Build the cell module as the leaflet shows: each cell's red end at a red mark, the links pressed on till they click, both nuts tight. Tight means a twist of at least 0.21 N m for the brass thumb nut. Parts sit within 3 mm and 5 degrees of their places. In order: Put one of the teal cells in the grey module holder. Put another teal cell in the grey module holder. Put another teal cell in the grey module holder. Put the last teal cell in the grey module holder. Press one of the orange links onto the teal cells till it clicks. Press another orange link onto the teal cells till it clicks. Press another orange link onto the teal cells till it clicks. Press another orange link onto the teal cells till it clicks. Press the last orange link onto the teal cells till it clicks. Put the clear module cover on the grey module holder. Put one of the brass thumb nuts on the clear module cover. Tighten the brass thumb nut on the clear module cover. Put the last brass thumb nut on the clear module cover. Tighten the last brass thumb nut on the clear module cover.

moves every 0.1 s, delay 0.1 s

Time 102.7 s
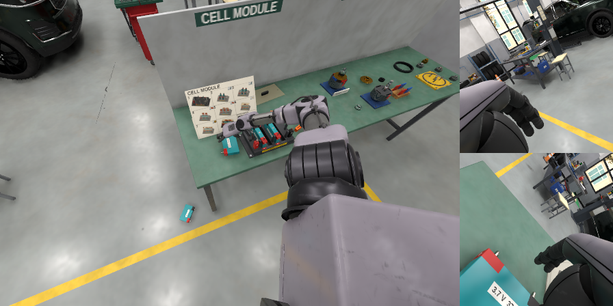C559 R498711403493595531402499481096t515488623i526606624m505606626r489540566l473538559e568608355 L468684170473594519595529491042t515482624i523425625m505425625r487424622l466424609e581623148

hold
hold
hold
hold
R502500500
R502500501500501499500
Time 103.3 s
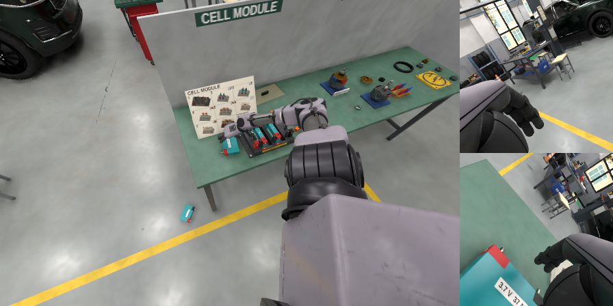C559 R499712403494595530402499481096t515488623i526606624m505606626r489540566l473538559e567610354 L468684170473594519595529491042t515482624i523425625m505425625r487424622l466424609e581623148

hold
R500500500500500500500
hold
hold
R499508500
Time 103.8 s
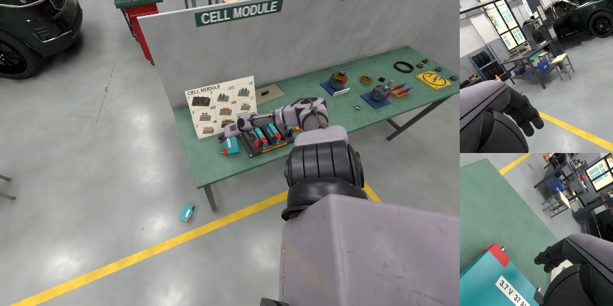C559 R500712403494595531402500481096t515488623i526606624m505606626r489540566l473538559e568610354 L468684170473594519595529491042t515482624i523425625m505425625r487424622l466424609e581623148

R499516499
R499519498
R499515500500501500500
R500513501
R500512500
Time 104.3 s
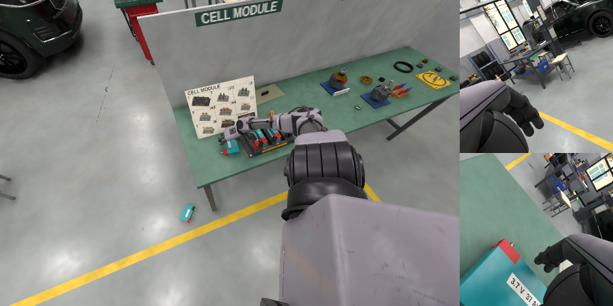C559 R499719403494595530402500482096t515488623i526606624m505606626r489540566l473538559e565618350 L468684170473594519595529491042t515482624i523425625m505425625r487424622l466424609e581623148

R500512500
R500511500
R500507500
hold
hold
